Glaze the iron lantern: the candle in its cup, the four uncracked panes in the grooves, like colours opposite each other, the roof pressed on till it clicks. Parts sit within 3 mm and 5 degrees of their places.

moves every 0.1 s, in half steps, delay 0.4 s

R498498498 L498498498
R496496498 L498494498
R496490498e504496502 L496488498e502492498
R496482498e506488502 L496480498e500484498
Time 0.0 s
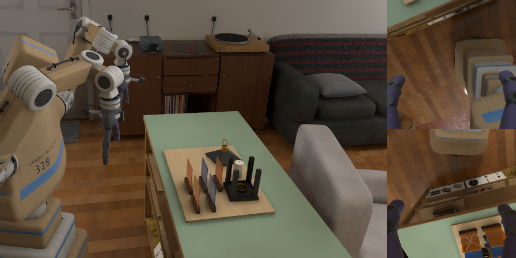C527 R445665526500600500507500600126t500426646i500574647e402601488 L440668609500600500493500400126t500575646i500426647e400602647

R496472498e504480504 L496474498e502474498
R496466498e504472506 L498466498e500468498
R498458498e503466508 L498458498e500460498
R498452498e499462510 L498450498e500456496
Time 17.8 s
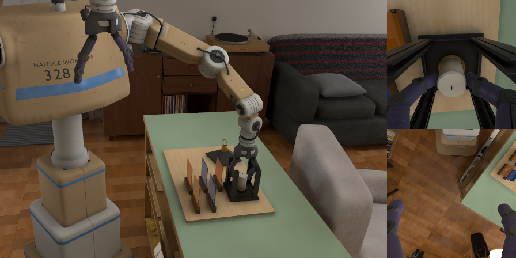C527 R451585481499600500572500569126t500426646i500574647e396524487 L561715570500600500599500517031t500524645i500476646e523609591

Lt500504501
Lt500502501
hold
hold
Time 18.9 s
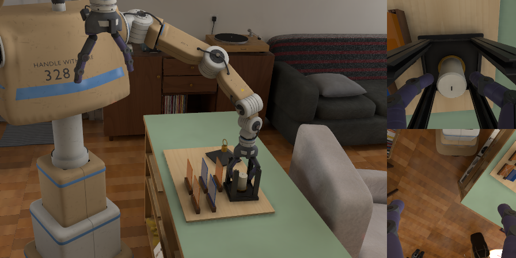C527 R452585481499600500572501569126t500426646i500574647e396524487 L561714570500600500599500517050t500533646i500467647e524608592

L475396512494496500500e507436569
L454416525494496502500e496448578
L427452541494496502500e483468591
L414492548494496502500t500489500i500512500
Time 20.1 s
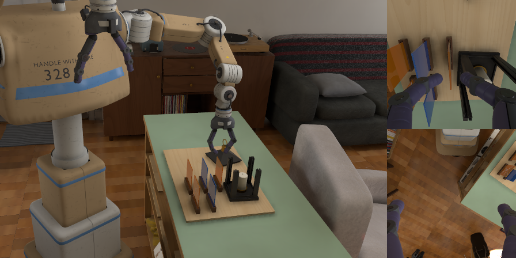C527 R451585482499600500572501569126t500426646i500574647e396524487 L538695583503600492597499523022t500520645i500481646e521591628

hold
Li500492503
L498496498
hold
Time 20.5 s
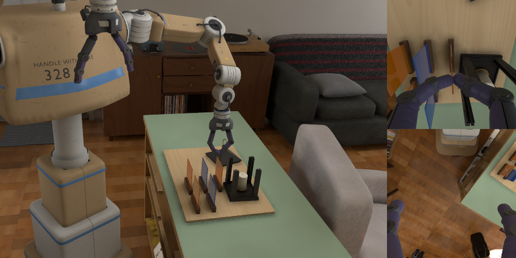C527 R451585482499600500572501569126t500426646i500574647e396524487 L537696583502600492597500523006t500513644i500491644e521591628

L498496498
hold
hold
L498514500
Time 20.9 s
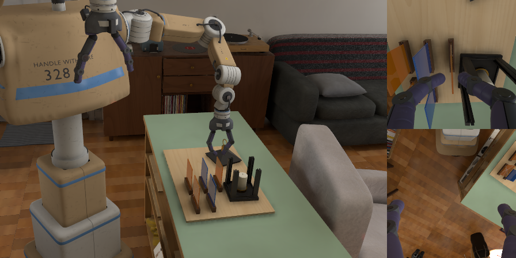C527 R451585481499600500572500569126t500426646i500574647e396524487 L538696583502600492597500523017t500517646i500484647e521591628

L498528500i500501500
L498534502t500495498i500509497
L498532500500500500500t500498500i500503500
L496528502t500493498i500510496
L496522500t500502501i500499501
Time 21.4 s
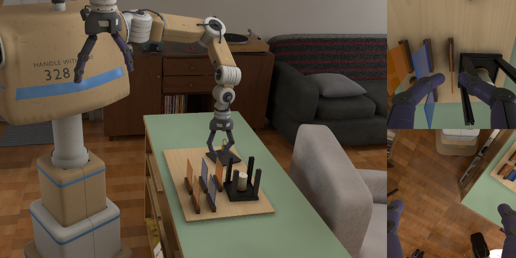C527 R451585482499600500572500569126t500426646i500574647e396524487 L538699583502600492597500523017t500517646i500483647e521593626

Lt500501501i500497501
L496500500
hold
Lt500495500i500504500
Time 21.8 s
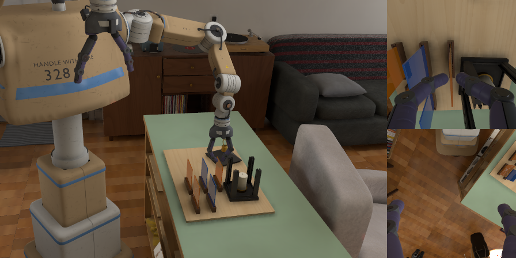C527 R452585481499600500572501569126t500426646i500574647e396524487 L538706583502600492597500523005t500512645i500491645e522596624

hold
Lt500495500i500504500
Lt500495500i500504500
Lt500495500i500504500
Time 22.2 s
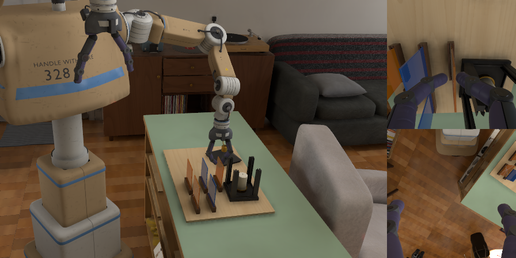C527 R451585482499600500572500569126t500426646i500574647e396524487 L538707583502600492597500523011t500514646i500487646e522596624

Lt500499500i500501500
Lt500488493i500519490
Lt500477485i500534477
L496494500t500470479i500542466
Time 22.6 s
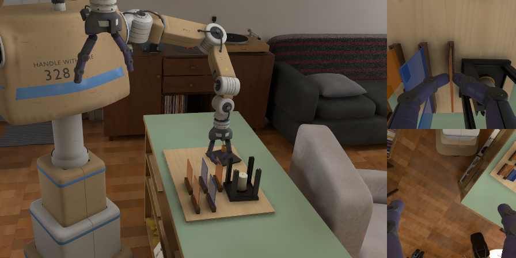C527 R451585481499600500572500569126t500426646i500574647e396524487 L538707583502600492597500523001t500509646i500491646e522596624

L496478500
L498460500i500542467
L498444502t500472481
L498430500500502502500
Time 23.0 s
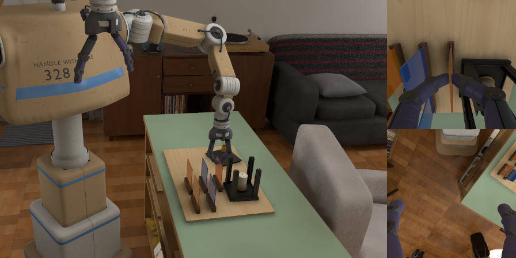C527 R451585482499600500572501569126t500426646i500574647e396524487 L538707583502600492597500523000t500506645i500492646e522596624

L498416500
L498402500500502502500
L502394500500504502500
L512396497500504502500
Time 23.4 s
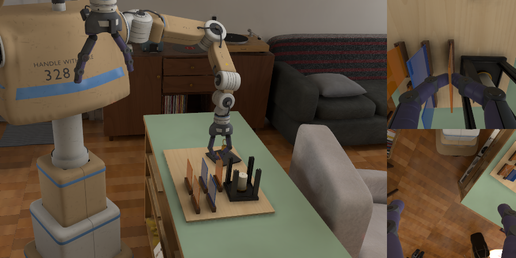C527 R452585481499600500572501569126t500426646i500574647e396524487 L538700583502600492597500523000t500505645i500493645e521593627

L539416491500504502500
L565442483502504504500
L588466477e533488434
L596484477500504502500e536488424
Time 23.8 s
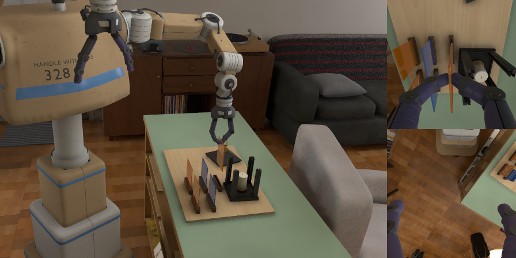C527 R451585482499600500572501569126t500426646i500574647e396524487 L539679583501600491598501521000t500505645i500493645e518586634

L596494479e529490414
L588498481e527490406
Re506502504 L565504485500502498500
L545508489
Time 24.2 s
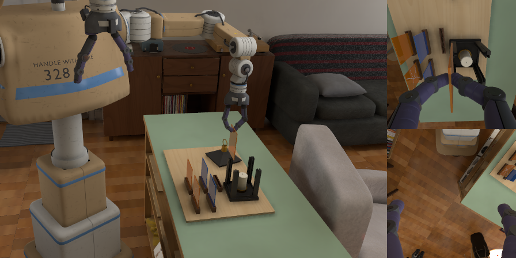C527 R452585481499600500572500569126t500426646i500574647e396524487 L553669579498600491598503519000t500505645i500493645e523583623

L520508496
hold
hold
hold
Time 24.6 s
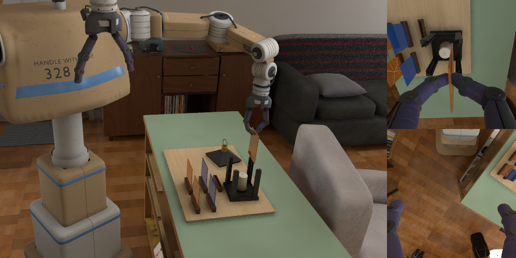C527 R452585481499600500572500569126t500426646i500574647e396523486 L569669576497599490598505517000t500505645i500493645e527582610

L496496500
hold
L496502502
L496510502498502500500
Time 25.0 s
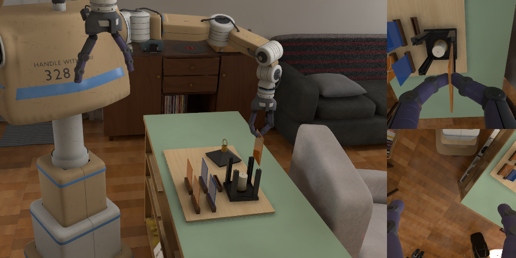C527 R451585482499600500572501569126t500426646i500574647e396524487 L572670575498600490599504517000t500505645i500493645e528583606

L496518502
L496520500498500500500
L496524500
L496530500
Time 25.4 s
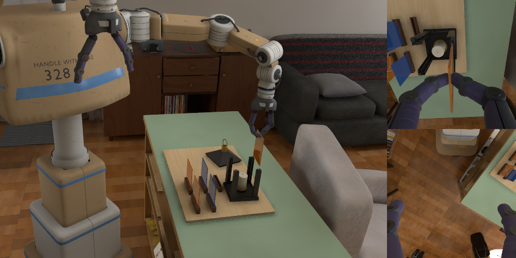C527 R452585481499600500572500569126t500426646i500574647e396524487 L572671575498600490599504517000t500505645i500493645e528583606

L496544502
L496558502
L496570500
L496574500
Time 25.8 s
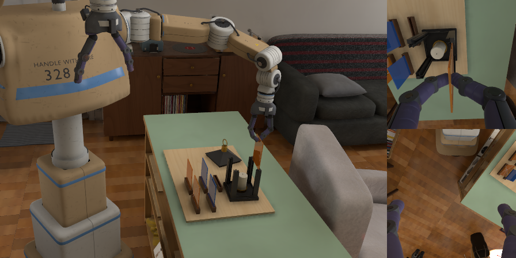C527 R452585482499600500572501569126t500426646i500574647e396524487 L572676575498599489599504516000t500505645i500493645e528586605

L496568502
L494556502
L494542502e488540469
L496528500
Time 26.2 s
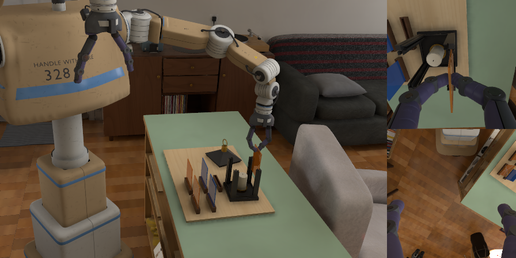C527 R452585482499600500572500569126t500426646i500574647e396524487 L572688575497599489599505516000t500505645i500493645e527594600

L496514500
L496502500
hold
L494498502
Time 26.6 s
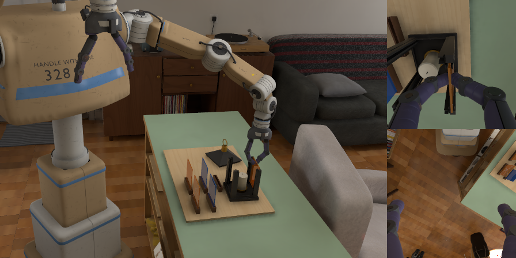C527 R452585481499600500572500569126t500426646i500574647e396524487 L572702575497599489599505516000t500505645i500493645e525605591

hold
hold
hold
L494494500
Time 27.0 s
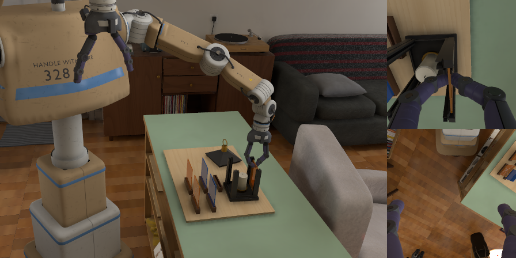C527 R451585482500600500572500569126t500426646i500574647e396524487 L572704575497599489599504516000t500505644i500493645e524606590

hold
hold
hold
hold
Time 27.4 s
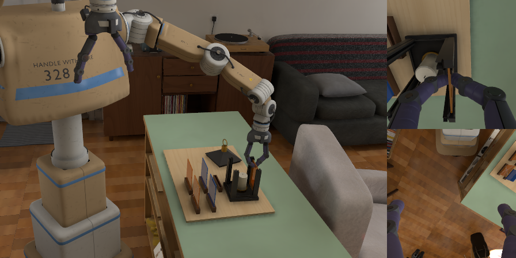C527 R451585481499600500572500569126t500426646i500574647e396524487 L572704575498599489599504516000t500505644i500493645e524606590

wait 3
Lt500473481i500541467
Lt500474482i500542466
Lt500475482i500541466
hold
Lt500479486i500535475
Lt500493496i500514493
L496496502t500502500i500497501
Lt500504500i500495501
Lt500506500i500494500
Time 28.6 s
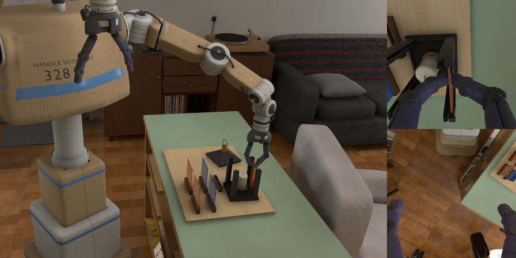C527 R451585481499600500572500569126t500426646i500574647e396524487 L572704575497599489599504516000t500505644i500493645e524606591

Lt500510501i500492500
hold
Lt500505501i500496501
Li500499501
hold
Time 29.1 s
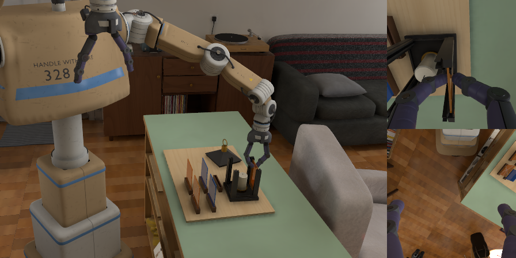C527 R452585481499600500572501569126t500426646i500574647e396524487 L573704575498599489599504516008t500511644i500487646e524606590

Li500501500
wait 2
L492474501
L492450499
L486422497502498500500
L475412490504498500500
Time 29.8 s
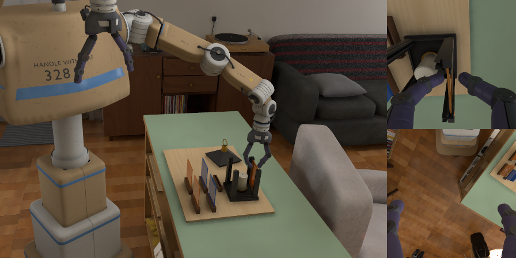C527 R452585481499600500572501569126t500426646i500574647e396524487 L573704575498599489599504516019t500518645i500482647e524606590

L446434472506496500500
L420470450506496500500
L404490439506498500500
L403496436506498500500
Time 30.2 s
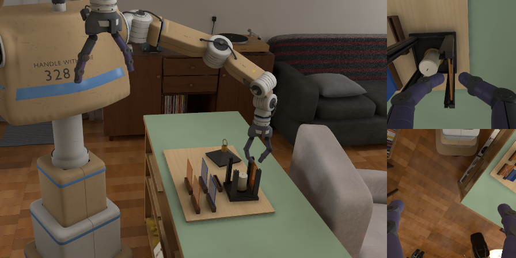C527 R452585482499600500572501569126t500426646i500574647e396524487 L572695575498599490599503517019t500518645i500482647e527598597

L401500436506496500500
L402504438506496500500
L410516443e501514454
L420534450504498500500
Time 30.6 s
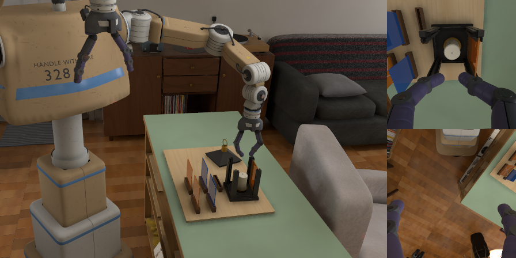C527 R451585481499600500572501569126t500426646i500574647e396524487 L559687566500600494598502519019t500518645i500483647e527592606

L439540461504496500500
L462536477504498500500
L481520491
L490506497
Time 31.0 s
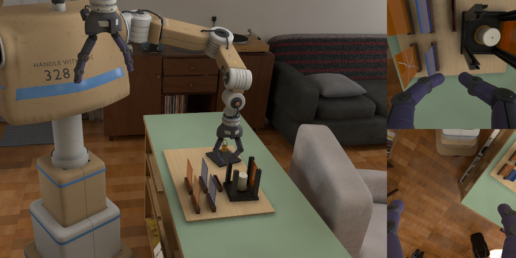C527 R451585481499600500572501569126t500426646i500574647e396524487 L538690552500600498598500521019t500518645i500483647e527596598

L496498500
hold
L498498500
L498510500
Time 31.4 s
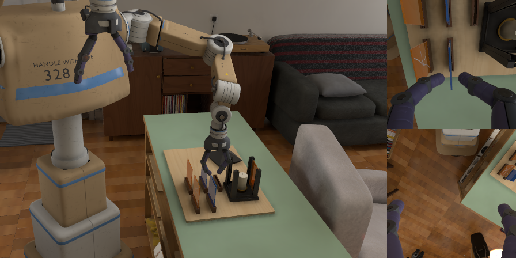C527 R452585481499600500572501569126t500426646i500574647e396524487 L531697548500600501597500523019t500518645i500483647e526599593

L496526500500498500500t500497501i500503500
L496534502t500495499i500510497
L498532502t500498500i500503500
L498526500t500493497i500511496
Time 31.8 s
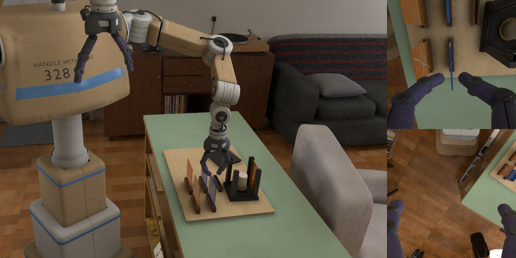C527 R451585481499600500572501569126t500426646i500574647e396524487 L531698548500600500597500522019t500518645i500483647e526600593

L496522500t500500501i500498501
L496510500i500497501
L496502502
hold
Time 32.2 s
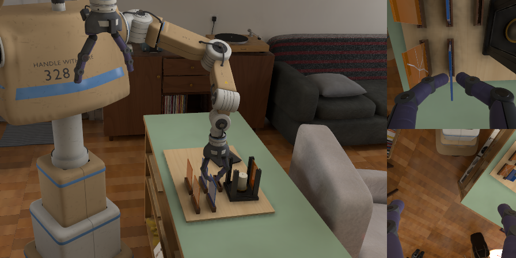C527 R452585481499600500572500569126t500426646i500574647e396524487 L531704548500600501597500523009t500514645i500488646e525603591

Lt500495500i500504501
L498496500
Lt500495500i500505500
Lt500495500i500506500
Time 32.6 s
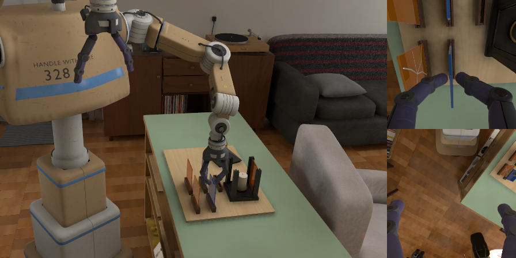C527 R451585481499600500572501569126t500426646i500574647e396524487 L531707548500600500597500523010t500514646i500487646e524605591

L498494500t500495497i500509496
L498478500t500483491i500526485
L498460500t500473482i500539470
L496450500500492500500t500470479i500542466
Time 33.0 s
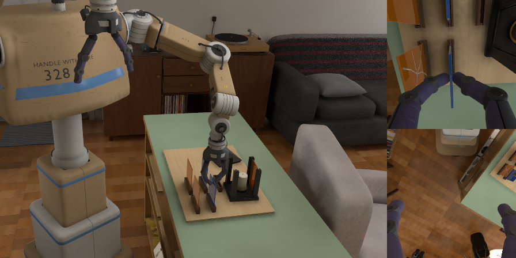C527 R451585481499600500572500569126t500426646i500574647e396524487 L531707548500600500597500523001t500509646i500491647e524605591

L496450500500484500500
L496448502500474500500t500471480
L498442500500466500500
L498444502500462502500
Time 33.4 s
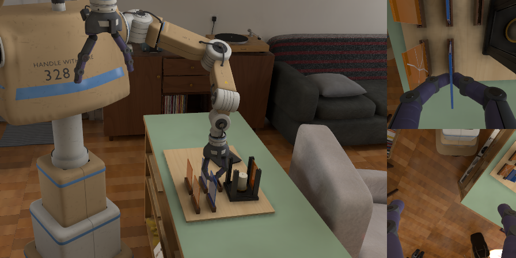C527 R452585482499600500572501569126t500426646i500574647e396524487 L531701548500600500597500525000t500506645i500494646e526602593

L500444500500460502500
L502448502500462502500e506468504
L508450503500462500500e506462504
L510454505500462500500e506460502
